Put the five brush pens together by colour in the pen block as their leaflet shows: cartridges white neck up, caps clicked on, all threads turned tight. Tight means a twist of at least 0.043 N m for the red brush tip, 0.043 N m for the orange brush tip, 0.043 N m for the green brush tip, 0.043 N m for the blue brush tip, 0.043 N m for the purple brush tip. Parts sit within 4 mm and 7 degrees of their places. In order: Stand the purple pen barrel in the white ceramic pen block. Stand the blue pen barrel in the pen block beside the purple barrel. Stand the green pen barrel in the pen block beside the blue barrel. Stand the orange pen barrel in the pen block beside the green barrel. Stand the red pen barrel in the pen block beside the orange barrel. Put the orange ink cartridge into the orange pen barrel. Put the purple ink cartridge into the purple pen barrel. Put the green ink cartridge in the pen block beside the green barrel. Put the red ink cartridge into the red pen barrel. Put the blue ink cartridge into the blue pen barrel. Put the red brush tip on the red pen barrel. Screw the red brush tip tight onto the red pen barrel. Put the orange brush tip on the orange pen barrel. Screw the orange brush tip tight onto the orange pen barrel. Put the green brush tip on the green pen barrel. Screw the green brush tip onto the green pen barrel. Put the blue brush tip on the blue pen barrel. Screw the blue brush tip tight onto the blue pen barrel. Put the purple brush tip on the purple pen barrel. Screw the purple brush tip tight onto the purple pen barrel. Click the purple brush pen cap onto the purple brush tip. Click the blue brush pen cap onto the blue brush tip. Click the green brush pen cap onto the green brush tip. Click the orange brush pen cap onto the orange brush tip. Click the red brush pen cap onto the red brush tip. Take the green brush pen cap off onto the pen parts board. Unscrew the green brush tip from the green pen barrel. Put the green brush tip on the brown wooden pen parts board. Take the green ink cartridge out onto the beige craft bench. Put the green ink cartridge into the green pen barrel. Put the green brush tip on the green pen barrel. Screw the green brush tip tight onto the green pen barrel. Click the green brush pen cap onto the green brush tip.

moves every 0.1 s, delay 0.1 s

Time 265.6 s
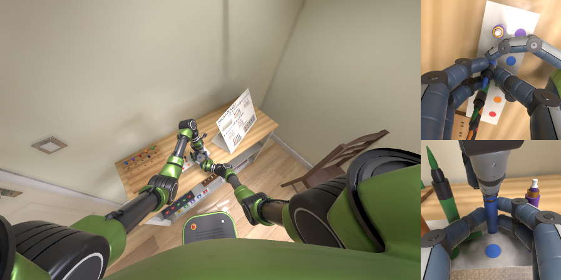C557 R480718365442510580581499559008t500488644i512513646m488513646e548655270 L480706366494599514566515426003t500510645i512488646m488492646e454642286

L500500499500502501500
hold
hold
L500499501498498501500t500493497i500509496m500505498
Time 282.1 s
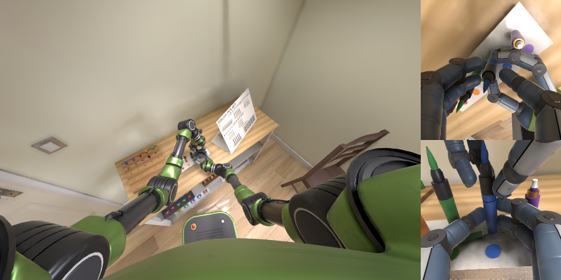C557 R480718365441510580581500559008t500487645i512512645m488512645e548655270 L479707367487599502597513481020t500519645i512482646m488481646e454643285

L500499500502443500500
L500499500502443500500t500497500i500504500m500503500
L500499500502443500500t500496500m500504500
L500500500502445499500i500505500m500504500
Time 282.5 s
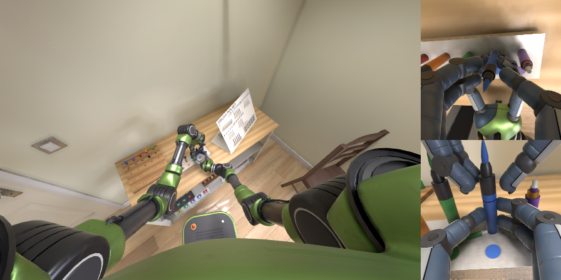C557 R480718365441510580581500559008t500487645i512512645m488512645e548655270 L479707367488599495589513543020t500519645i512482646m488481646e453647278

L501499500502460499500t500496500i500505500m500504500
L501500500501477499500t500496500i500505500m500504500
L501499500500493500500t500496500m500504500
L501500500500505500500t500501500i500501500m500499500
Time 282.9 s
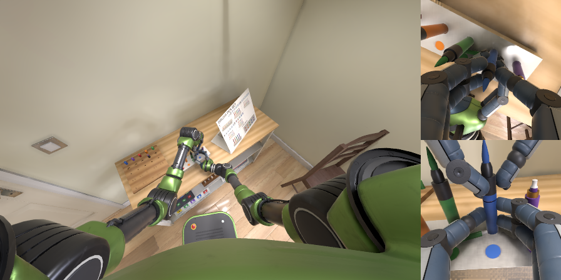C557 R480718366442510580581500559008t500487645i512512645m488512645e548655270 L479707368493599491554512583008t500513645i512488647m488487646e453649274

L501500498500524501500t500497498i500503498m500502499
L501500497500542501500t500494497i500506497m500504498
L501499497499553500500t500496499i500504498m500503499
L501499498499557500500t500496499i500504498
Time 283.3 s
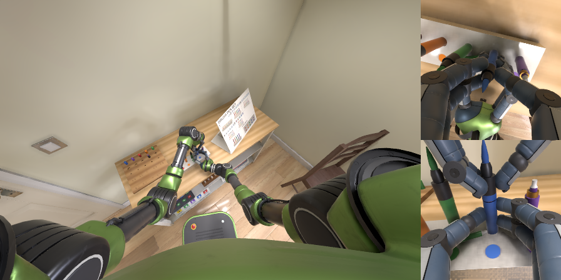C557 R480718366442510580581500559008t500487645i512512645m488512645e548655270 L480707367490599493573513567006t500512644i512489646m488488646e453648275

L501499498499558500500t500495498i500505498m500503499
L500499497499558500500t500494498i500507498m500504499
L500499497499557500500t500493497i500508497m500505498
L500499497499557500500t500492497i500509497m500506498
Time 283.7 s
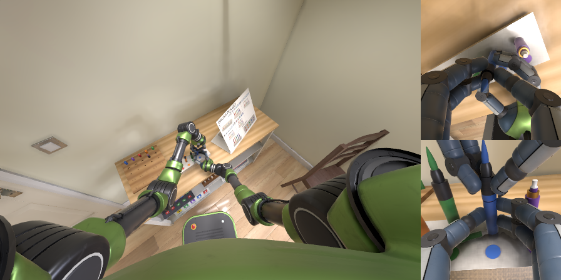C557 R480718366442510580581500559008t500487645i512512645m488512645e548655270 L480707367486599501599514502005t500511644i512489646m488489646e453645281

L500498497499557500500t500491496m500507497
L499498497498555500500t500493497i500507497m500505498
L500499498498540500500t500498499i500502499m500501499
L500499499499523500500t500501500i500499500m500499500
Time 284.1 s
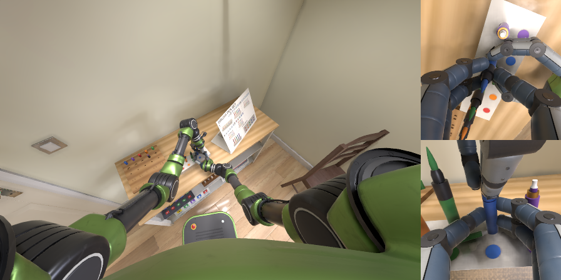C557 R480718365442510580581500559008t500487645i512512645m488512645e548655270 L480707366490599509571513431004t500511644i512489646m488490645e455641288

L500498500500507500500t500503500i500498500m500498500
L499498500500495500500t500503500i500497500m500497500
L499498501500476500500t500504500i500496500m500495500
L500499501501458500500
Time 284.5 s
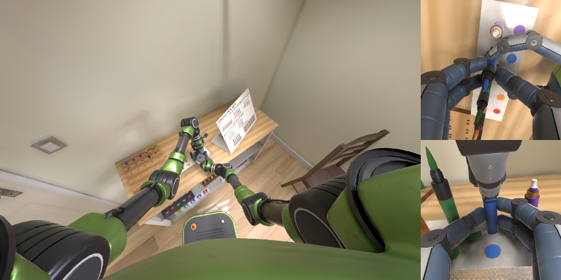C557 R480718365442510580581500559008t500487645i512512646m488512645e548655270 L480707366491599509564513424009t500513644i512487646m488487646e456640290

L500499500501447500500i500497500
L500499499501443499500t500503501i500497500
L500499500501442499500t500503501m500498501
L500500500501442499500
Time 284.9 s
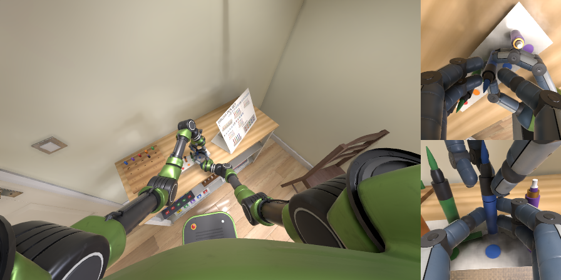C557 R480718365441510580581500559008t500487645i512512645m488512645e548655270 L479707367487599502597514481017t500517645i512482646m488483646e454643285

L500500500501443499500
Rt500524487i500482492m500483493 L500500500502443500500t500497500i500504500m500503500
L500499500502443500500t500496500i500505500m500505500
L500499500502446500500t500496500i500505500
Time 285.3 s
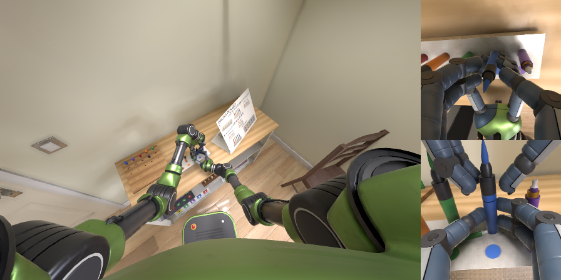C557 R480718365441510580581500559008t500488645i512512646m488512645e548655270 L479707367488599494585513551017t500517645i512483647m488483646e453647278

L501499500502460499500t500496500i500505500m500505500
L501500500501477499500t500496500i500504500m500504500
L501499500500490500500t500497499i500503499m500502499
L500499500t500494498i500505498m500505498
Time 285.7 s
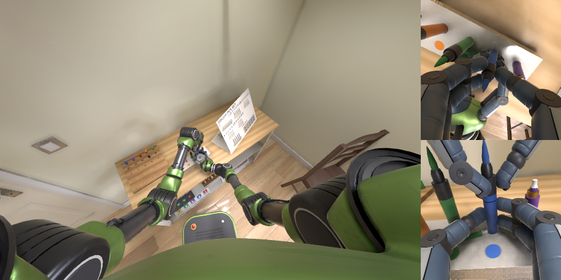C557 R480718366442510580581500559008t500488645i512512646m488513645e548655270 L480707368493599491554512583008t500513645i512488647m488488647e453649274

Lt500493496i500506497m500506497
Lt500493497i500507498m500507498
hold
L500499499501501500500t500493498i500507498
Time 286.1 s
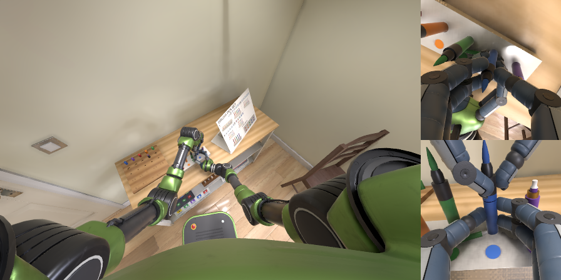C557 R480718366441510580581500559008t500488645i512513646m488513645e548655270 L480707368493599490553512584004t500511644i512489646m488489646e454648274

L500499499501503500500
L500499499500509500500t500492497i500507497m500506498
L501499498499525500500m500507498
L501499498499541500500i500508497
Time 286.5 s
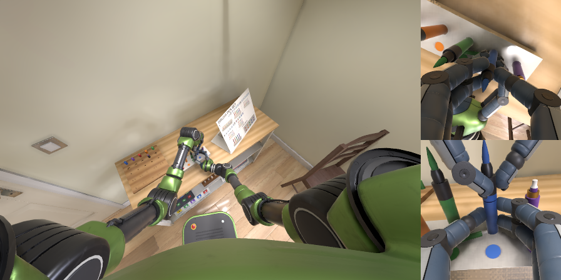C557 R480718366441510580581500559008t500488645i512512646m488513645e548655270 L480707368492599491556512582004t500511645i512489646m488490646e453649274

L501499498499553500500t500491496m500507497
L501500497500557500500
L501499497500558500500i500509497m500507497
L501499497499557500500
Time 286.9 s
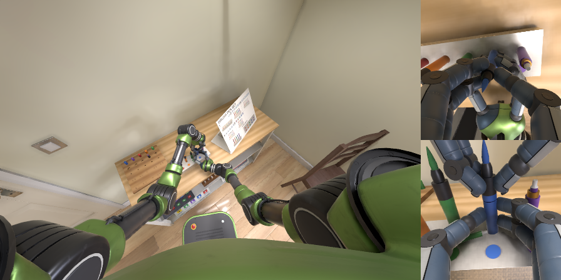C557 R480718365442510580581500559008t500488645i512512646m488513645e548655270 L480707367487599497595513528003t500511644i512490646m488491646e453647278

L500499497499557500500t500490496i500509496
L500499497499557500500
L499499498499557500500
L499499498498555500500t500493497i500506497m500505498
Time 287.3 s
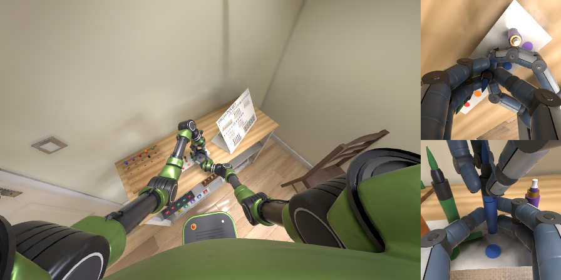C557 R480718365442510580581500559008t500488645i512512646m488513645e548655270 L480707366487599505593514467003t500511644i512490646m488491646e454643284

L500499498498540500500t500498499i500502499m500502499
L500499498499523500500t500501500i500499500m500499500
L500498499500507500500t500502500i500498500m500498500
L499498500500495500500t500503500i500497500m500497500
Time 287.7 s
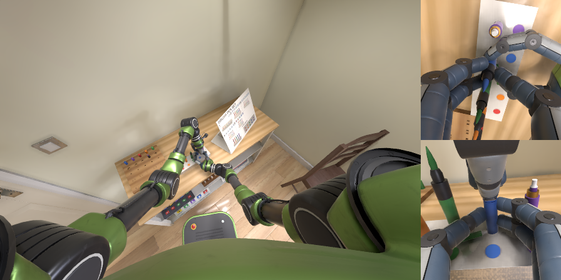C557 R480718365442510580581500559008t500488645i512513646m488513645e548655270 L480707366492599509562513423006t500512645i512488647m488489646e456640290

L499499501501476501500t500504500i500496500m500496500
L499499501501458500500t500506500i500494500m500493500
L500500500501447500500t500505501
L501499500501443499500i500497500
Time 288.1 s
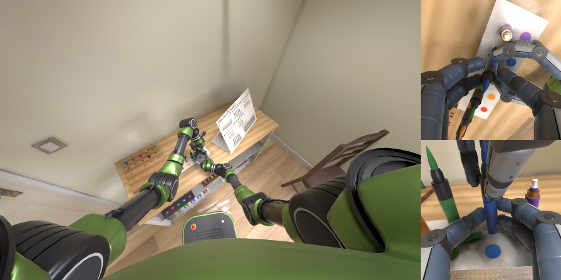C557 R480718365441510580581500559008t500488645i512513646m488513645e548655270 L479707367488599507584514448017t500517645i512483647m488484646e455641288

L501499500501442499500m500499500
L500499500501442499500
L500500500501443499500
L500499500502443500500t500496500i500504500m500504500
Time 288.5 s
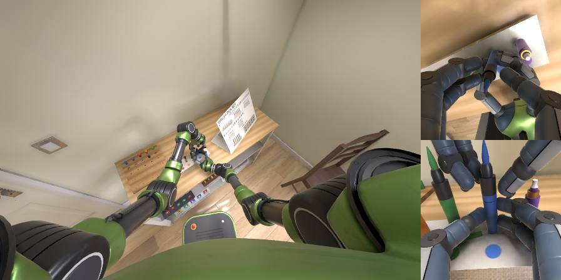C557 R480718365441510580581500559008t500488645i512513646m488513645e548655270 L479707367487599498598513517021t500519646i512481647m488481646e453645281

L500499500502443500500t500495500i500505500
L500499500502446500500t500495500i500505500m500504500
L500499501501460499500t500495500i500505500m500504500
L501500500501477499500t500496500i500505500m500504500
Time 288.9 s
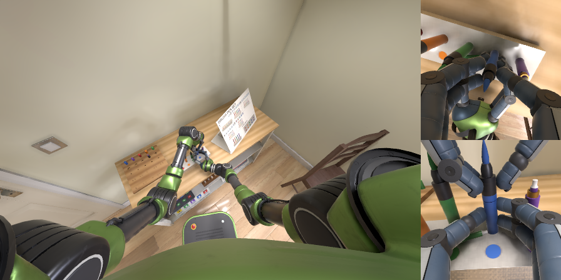C557 R480718366441510580581500559008t500488645i512512646m488513645e548655270 L479707367491599491564513576012t500514646i512486647m488485646e453648275

L501500500501493500500t500499500i500501500m500500501
L501500499500505501500t500496498i500503498m500502499
L501500498500524501500t500492496i500506497m500505498
L501500498499542500500t500490496i500508497m500507497
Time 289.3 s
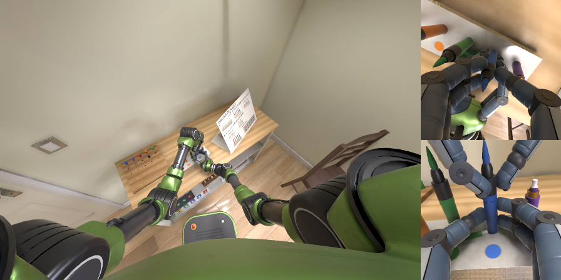C557 R480718366442510580581500559008t500488645i512513646m488513645e548655270 L480707368492599491558512580007t500512645i512488646m488488646e454648274

L501499497499553500500t500492497m500505498
L501499497499557500500
L501499497499558500500t500492497i500508497m500505498
L500499497499558500500t500490496i500509497m500506498
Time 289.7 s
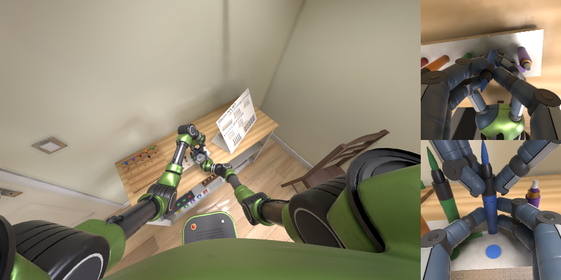C557 R480718365441510580581500559008t500488645i512512646m488513645e548655270 L480707367487599496592513537004t500510644i512488646m488489646e453647278

L500499497499557500500t500489495m500507497
L499499497499557500500
Rm500482491 L499499498499557500500i500510496
L499498498498555500500t500492497i500508497m500505498
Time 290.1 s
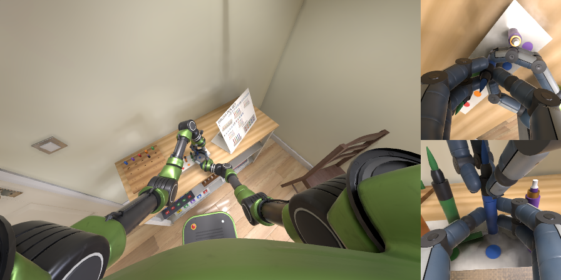C557 R480718366442510580581500559008t500488645i512512646m488513645e548655270 L480707366487599506590514458003t500510644i512489646m488490645e454643285

L500498498498540500500t500497499i500502499m500502499
L500498498499523500500t500501500i500499500m500499500
L500499499500507500500t500502500i500498500m500498500
L499499501500495500500t500503500i500497500m500497500
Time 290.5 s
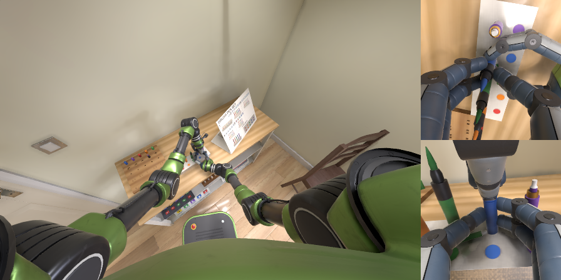C557 R480718365442510580581500559008t500488645i512513646m488512645e548655270 L480707366491599509563513423005t500511645i512487647m488489646e456640290

L499499501500476500500t500504500i500496500m500496500
L500499501501458500500t500507501i500495500m500493501
L500499500501446500500t500507501m500495501
L500499500501443499500t500504501
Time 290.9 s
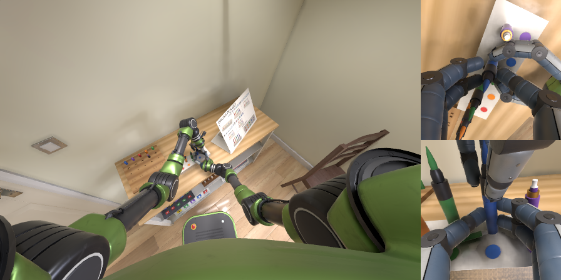C557 R480718365441510580581500559008t500488645i512512646m488513645e548655270 L480707366488599506584514448017t500517645i512483647m488483646e455641288

L500499500501443499500t500502500
L500499500501443499500
L501499500502443500500
L500499500502443500500t500496500i500504500m500504500
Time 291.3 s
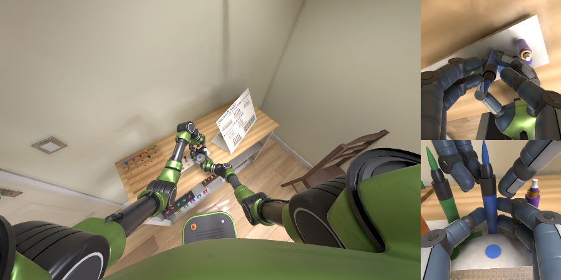C557 R480718365441510580581500559008t500488645i512512646m488513645e548655270 L479707367487599497598513517021t500520645i512481647m488481646e453645281

L500500499502443500500t500495500i500505500m500505500
L499499500502445499500t500495500i500505500m500505500
L501499501502460499500t500495500i500505500m500505500
L501499501501477499500t500499500i500501500m500501500
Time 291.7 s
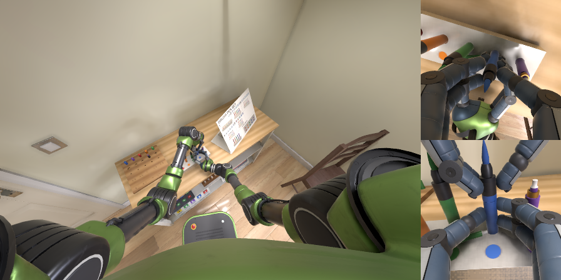C557 R480718366441510580581500559008t500488645i512512646m488513645e548655270 L479707367491599491564512576012t500515645i512486647m488486647e453648275

L501500500500490500500t500496499i500504499m500503499
Lt500491496i500507497m500507497
Lt500493497i500506498m500505498
Lt500496498
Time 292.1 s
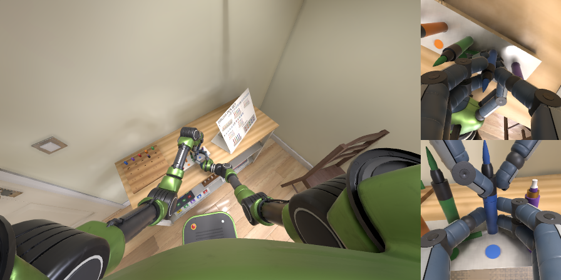C557 R480718366442510580581500559008t500488645i512513646m488513645e548655270 L480707368493599490552512584006t500511644i512488646m488489646e454648274

Lt500495498i500505498m500504499
L500499499500501500500t500494498i500506498m500505499
L500499499500503500500m500505498
L500499499500509500500t500493498i500507498m500506498
L501499498500525500500t500493497
L501499497500542500500
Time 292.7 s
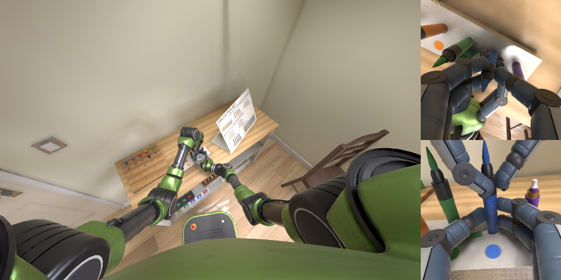C557 R480718366442510580581500559008t500488645i512513646m488513645e548655270 L480707368492599491556512582005t500511645i512489646m488489646e454648274

L501499497499553500500
L501499497499557500500t500492497i500508497m500507498
L501499497499557500500t500491496i500509496m500508497
L501500497499557500500t500489495i500510496
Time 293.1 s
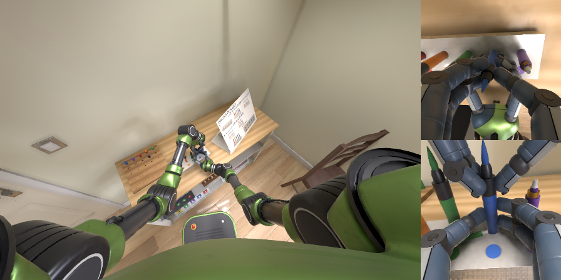C557 R480718365442510580581499559008t500488645i512512646m488513645e548655270 L480707367487599496592513537004t500511644i512489646m488490646e453647278

L500499497499557500500
L500499497499558500500i500509497
L499499497499558500500m500508497
L499499497499554500500t500492497i500507497m500506497
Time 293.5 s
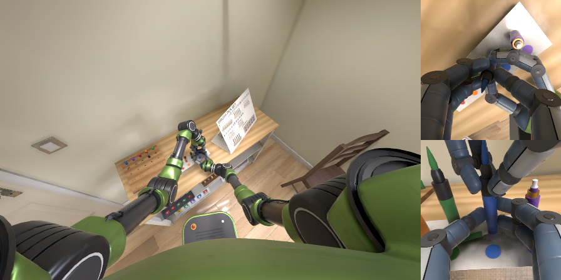C557 R480718365442510580581499559008t500488645i512512646m488513645e548655270 L480707366487599504596514475003t500511644i512490646m488490646e454643285

L499499498499540500500t500497499i500502499m500502499
L500499499499523500500t500501500i500499500m500499500
L500498500499507500500t500502500i500498500m500498500
L499498500500494500500t500503500i500497500m500497500
